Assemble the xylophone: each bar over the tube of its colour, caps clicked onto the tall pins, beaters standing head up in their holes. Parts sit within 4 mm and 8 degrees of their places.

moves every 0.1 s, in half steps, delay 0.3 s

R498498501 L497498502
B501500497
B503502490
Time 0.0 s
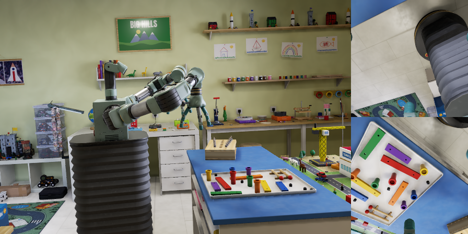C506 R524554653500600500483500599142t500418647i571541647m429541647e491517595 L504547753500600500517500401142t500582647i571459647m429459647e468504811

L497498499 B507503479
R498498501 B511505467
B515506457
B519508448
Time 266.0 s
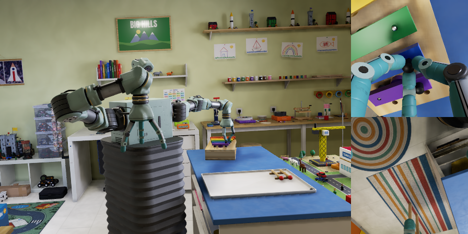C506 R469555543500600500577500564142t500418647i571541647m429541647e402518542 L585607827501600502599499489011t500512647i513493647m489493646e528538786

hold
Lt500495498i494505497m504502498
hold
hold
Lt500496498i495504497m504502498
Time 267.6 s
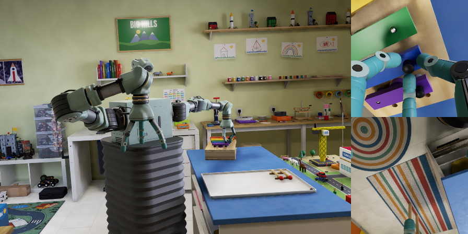C506 R469555543500600500577500564142t500418647i571541647m429541647e402518542 L585608828501600502599499489027t500521647i519489647m482489646e529539786

L496474501
L496472501498500501500
L494478499497500502500
L494486499
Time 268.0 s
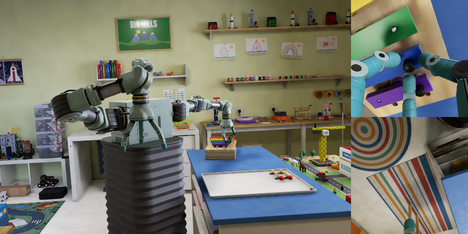C506 R469555543500600500577500564142t500418647i571541647m429541647e402518542 L585606828501600502599499489027t500521647i519489647m482489646e528537786

hold
hold
Lt500495500i496503500m503502501
Lt500494500i495503500
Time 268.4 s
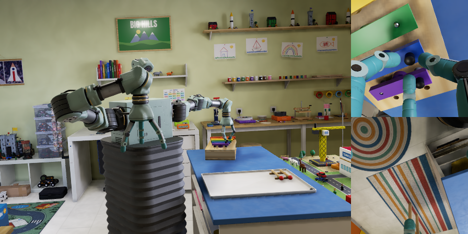C506 R469555543500600500577500564142t500418647i571541647m429541647e402518542 L585603827500600500599500489027t500521647i519489647m482489646e529536785

Lt500494500m504503500
Lt500494500i495503500m505503500
Lt500494500i495503500m505503500
Lt500494500i495503500m505503500
Lt500494499i495503499m506503499
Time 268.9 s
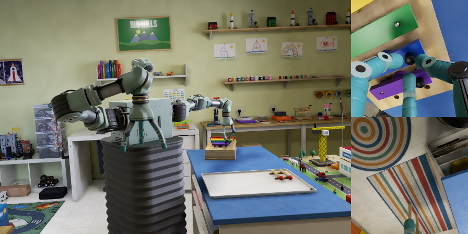C506 R469555543500600500577500564142t500418647i571541647m429541647e402518542 L584603828500600500599500489017t500515647i514492647m485491647e529536785

Lt500494499i495503499m506503499
L498498501t500495500i495503500m505503500
L498506501i496503500m504503500
L498514501t500497498i497502498m503502498
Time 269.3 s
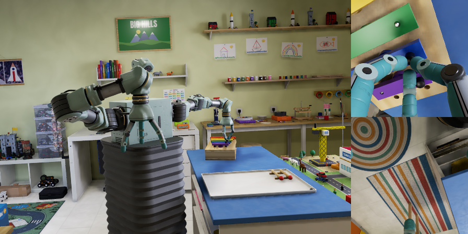C506 R469555543500600500577500564142t500418647i571541647m429541647e402518542 L584603828500600500599500489004t500508647i509495647m491495647e529536785

L497520499t500494497i493504496m507504496
L496524501t500491496i490506494m510506494
L496530501m509506495
L496532501
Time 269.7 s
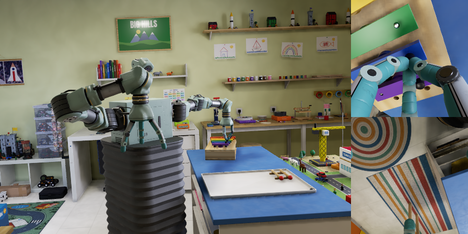C506 R469555543500600500577500564142t500418647i571541647m429541647e402517542 L585604828500600500599500489000t500506647i508495648m493495647e529537785

L496534501
L497530502
L497510502
L497492502
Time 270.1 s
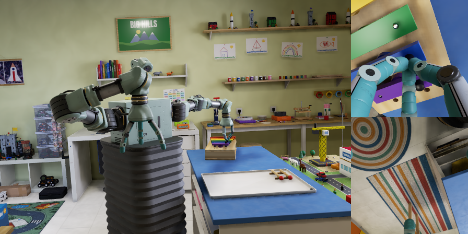C506 R468555542500600501577500564142t500418647i571541647m429541647e402517542 L585605827502600501599499489000t500506647i508495647m494495647e529538785

L497486502
hold
Lt500492496m509506495
Lt500491495i489507494m510507494
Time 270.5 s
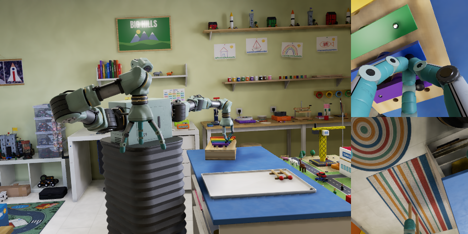C506 R469555543500600500577500564142t500418647i571541647m429541647e402518542 L585604828501600501599499489000t500505647i507495647m494495647e529536785

Li488508493m511508493
Lt500490494i487508492m513508492
L498492501t500489494i486509491m514509491
L497484499t500488493i485509490m515509490
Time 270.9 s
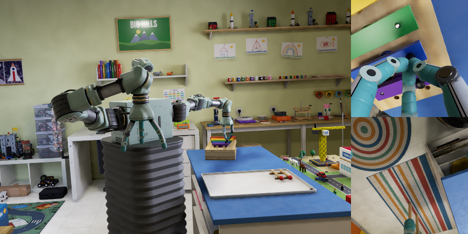C506 R469555543500600500577500564142t500418647i571541647m429541647e402518542 L584603828500600500599500489000t500505647i506495647m494495647e529535785

L497472499t500494497i493505496m507505496
L497468499t500496498i495504497m505504497
L497472499m505503497
Li495503497m505503497
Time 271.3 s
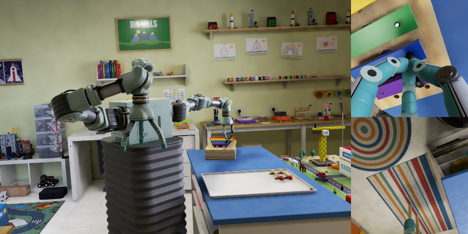C506 R469555543500600500577500564142t500418647i571541647m429541647e402517542 L585602828500600500599500489000t500505647i506495647m494495647e529534785

hold
hold
hold
Lt500496497 B503498498
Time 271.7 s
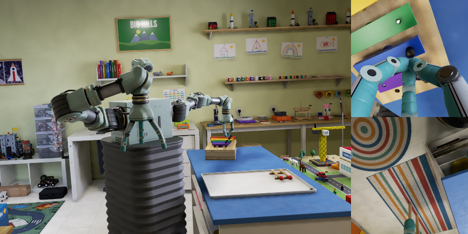C506 R469555543500600500577500564142t500418647i571541647m429541647e402518542 L585598828500600500599500489000t500506647i507495648m493495647e529532785

Lm505503497 B512492494
B524484487
B536476481
B545469476
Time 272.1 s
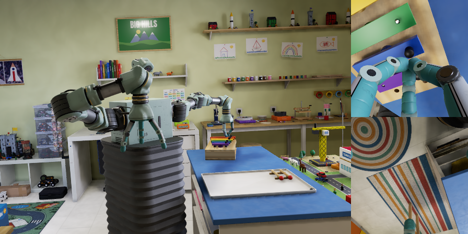C506 R468554542500600500577500564142t500418647i571541647m429541647e401518540 L586599826500600500599500488000t500506647i507495647m494495647e530532782

B551465474
Lt500496498 B552465473
B548467474
B541472478
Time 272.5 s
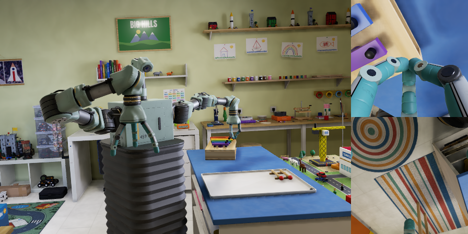C506 R461555519500600500581500559142t500418647i571541647m429541647e395518523 L597598796500600500598500482000t500506647i507495647m494495647e538532757

B531479483
B519488490
hold
hold
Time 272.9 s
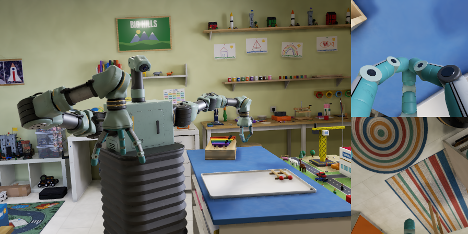C506 R454555497500600501585500553142t500418647i571541647m429541647e387517506 L606598764500600501597500476000t500506647i507495647m494495647e546532730

hold
Lm504502497
hold
hold
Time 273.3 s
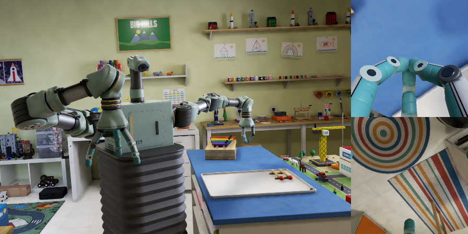C506 R452554497500600500585500553142t500418647i571541647m429541647e386517505 L607599763500600500597500476000t500506647i507495647m494495647e546532728

hold
Li495502497
hold
hold
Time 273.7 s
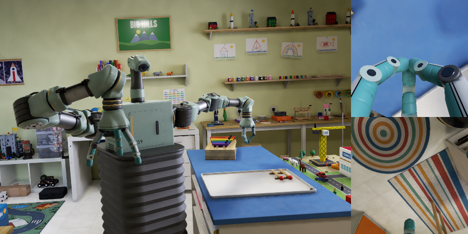C506 R453555496500600500585500553142t500418647i571541647m429541647e387518505 L607598762500600500597500475000t500506647i507495647m493495647e546532728

hold
hold
L504498481t500497498
L512502458
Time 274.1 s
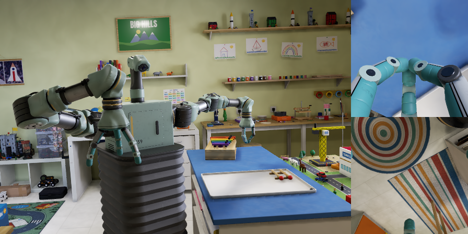C506 R453554497500600500585500553142t500418647i571541647m429541647e387517505 L607599762500600500597500475000t500506647i506495647m493495647e546532728

L524508425500504500500
L534512400500506500500
L538516382500510500500
L542516373500514500500e514508493
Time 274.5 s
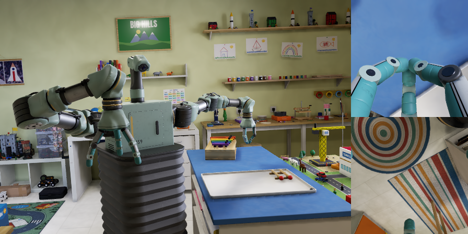C506 R453555496500600500585500553142t500418647i571541647m429541647e387518505 L609599757500600500597500475000t500506646i506495647m493495646e545532728

L543516372499516498500
L543516372499518498500
L543514374499518498500
L542516373498518501500m505503498
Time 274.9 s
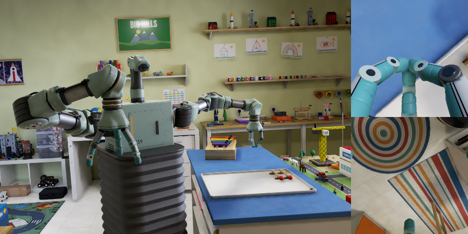C506 R453555496500600500585500553142t500418647i571541647m429541647e387517505 L616602736500600501595501468000t500506646i506495647m493495646e547532727

L542516373498516501500e554514466
L542516373498516501500e556518462
L542514373499518498500e563520457
L545514373499518498500e567518450
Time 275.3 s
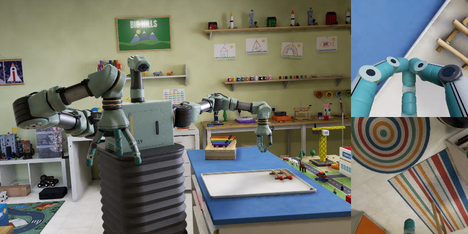C506 R453555496500600500585500553142t500418647i571541647m429541647e387517505 L623605715500600500591500459000t500507646i506495647m493495647e555533723

L545514373499518498500t500496498e570518443
L542516373500516500500
L542516373500516500500
L542516373500518500500
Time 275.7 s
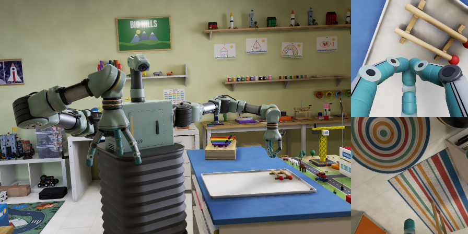C506 R453555496500600500585500553142t500418647i571541647m429541647e386517505 L631608693500600500586500450000t500507646i506495647m493495647e565536715

L542514373499518498500
L542514373499518498500
L542514373499518498500
L543516374500516500500
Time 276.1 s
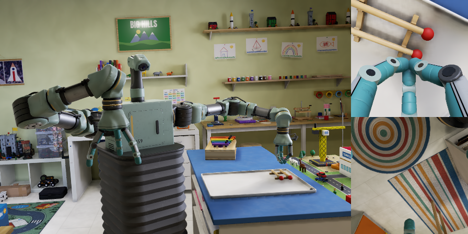C506 R453555496500600500585500553142t500418647i571541647m429541647e386517505 L638612672500600500581500441000t500507646i507495647m493495647e577538703

L543516374500516500500
L543516374500516500500
L541518375499512498500
L538520382499510498500
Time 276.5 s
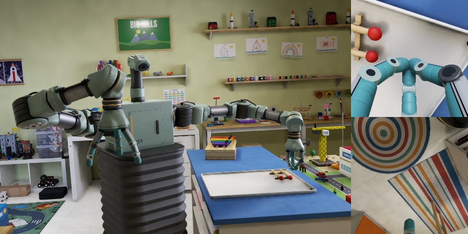C506 R453555496500600500585500553142t500418647i571541647m429541647e386517505 L646615651499600500575501434000t500507646i507495647m493495647e587542686

L528526409i495503497
L517528440
L508522473
hold
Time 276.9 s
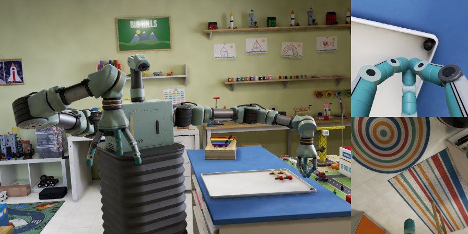C506 R453555496500600500585500553142t500418647i571541647m429541647e386517505 L653619631499600500570500429000t500507646i507495647m493495647e593547667

hold
hold
hold
hold
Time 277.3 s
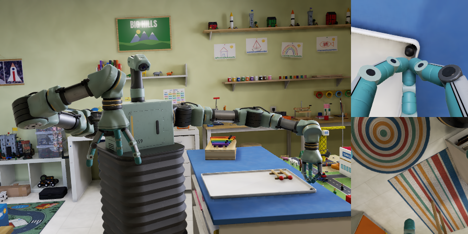C506 R453555496500600500585500553142t500418647i571541647m429541647e386517505 L654622627500600500570500429000t500507646i507495647m493495647e594549662

L494498499
L494504499
L494516499
L496528501
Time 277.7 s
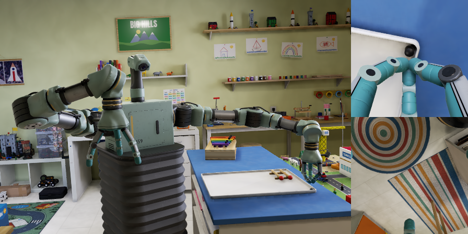C506 R453555496500600500585500553142t500418647i571541647m429541647e386517505 L654622627500600500570500429000t500507646i507495647m493495647e594549662

L497534499
L497532502
L491518508
L482508517
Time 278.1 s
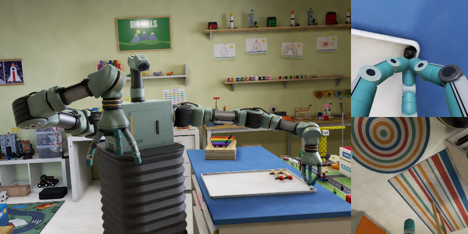C506 R453555496500600500585500553142t500418647i571541647m429541647e386517505 L654627627500600500570500429000t500507646i507495647m493495647e594550661

L477498523
L475498527t500493497i492504496m508504496
L475498527i492505496
L478496525m508505496
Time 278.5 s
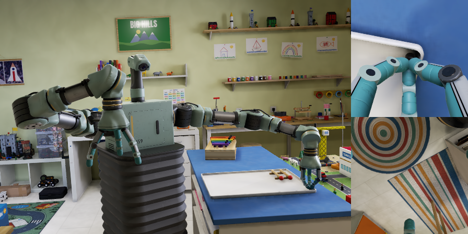C506 R453555496500600500585500553142t500418647i571541647m429541647e386517505 L652629629500600500570500429000t500507646i507495647m493495647e593551664

L483490518t500493497
L491484508
L495476503t500498498i497502497m503502497
L497476499t500508500i505497499m494497499
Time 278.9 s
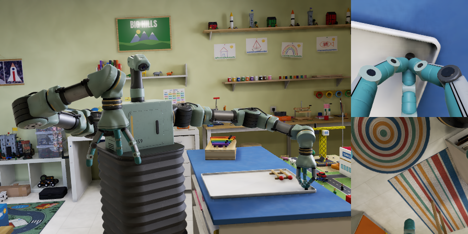C506 R453555496500600500585500553142t500418647i571541647m429541647e386517505 L649629633500600500570500429000t500506647i506496647m494496647e592550670

L497480499t500514500i511494500m489494500
Lt500513500i511494500m489494500
hold
hold
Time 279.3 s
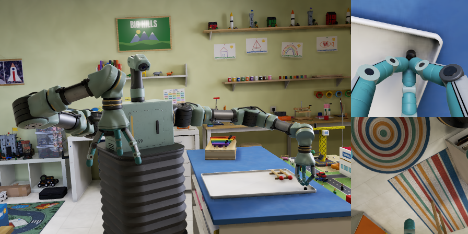C506 R453555496500600500585500553142t500418647i571541647m429541647e386517505 L649626633500600500570500429008t500512647i510494646m490494646e592548672

hold
hold
hold
L496504498
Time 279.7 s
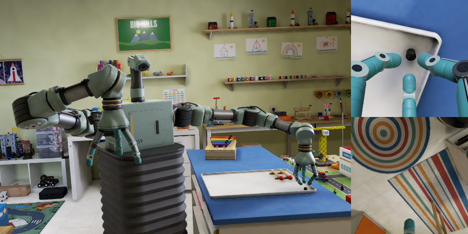C506 R453555496500600500585500553142t500418647i571541647m429541647e386517505 L649625633500600500570500429026t500521646i518489647m482489646e592548672

L497512495
L497522495
L496526498
L497526499
L498522501
L498512501
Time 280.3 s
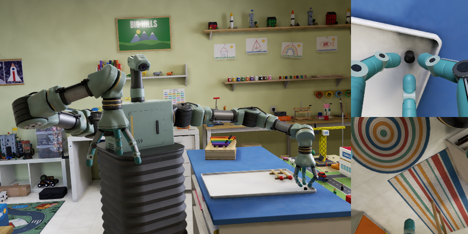C506 R453555496500600500585500553142t500418647i571541647m429541647e386517505 L648629632500600500570500429026t500521646i518489647m482489646e592550670

hold
hold
Lt500496500i497502500m503502500
Li496503500m504503500
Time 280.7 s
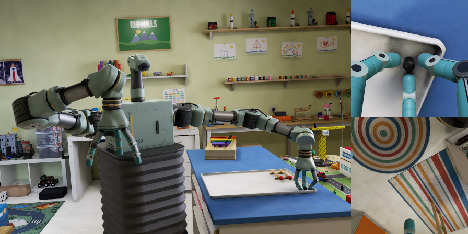C506 R453555496500600500585500553142t500418647i571541647m429541647e386517505 L649632632500600500570500429026t500521646i518489647m482489646e592551669

Lt500495500
Lt500495500i496503500m504503500
Lt500496500i496502500m504502500
Lt500495500i495503500m504502500
L496498501t500501500i500500499m504502500
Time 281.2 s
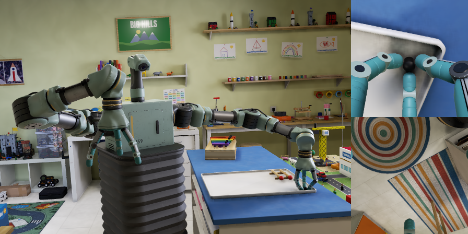C506 R453555496500600500585500553142t500418647i571541647m429541647e386517505 L649632632500600500570500429018t500516646i515492647m485492646e592551669

Lm504503500
Lt500496498i494503497m504502498
Lt500492497i490506496m506503496
Li491505497m504502497
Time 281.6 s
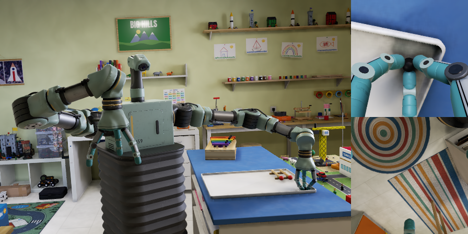C506 R453555496500600500585500553142t500418647i571541647m429541647e386517505 L648632632500600500570500429013t500515647i514492647m489494647e592551669

Lt500494498i493505497
Li493505497m506503497
Lt500493497i492506496m507504496
Li491506496m508504496
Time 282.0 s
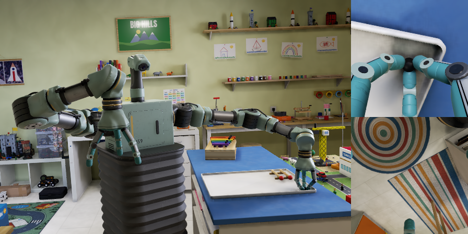C506 R453555496500600500585500553142t500418647i571541647m429541647e386517505 L648632632500600500570500429011t500513647i513492647m489494646e592551669

hold
Li491507495m507504496
L497490499
L497478499
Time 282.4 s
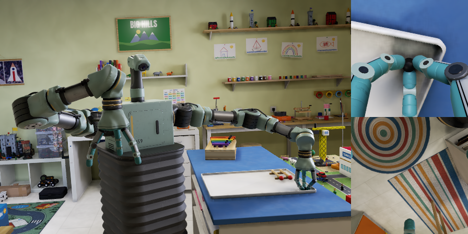C506 R453555496500600500585500553142t500418647i571541647m429541647e386517505 L648632632500600500570500429011t500513647i513492647m490494646e592551669

L498460501i492506496m506503497
L498440501t500495498i494505497m504502498
L498434501
L496440501
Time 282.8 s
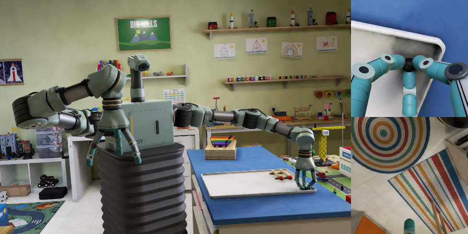C506 R453555496500600500585500553142t500418647i571541647m429541647e386517505 L648631632500600500570500429011t500513647i513493647m490494646e592550670

L496460501t500494497
hold
L498490501
hold
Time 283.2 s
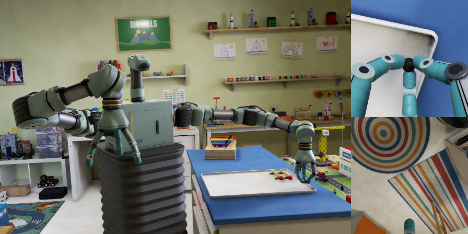C506 R453555496500600500585500553142t500418647i571541647m429541647e386517505 L648621632500600500570500429011t500514647i513492647m489494646e592547673

hold
hold
hold
B494503500
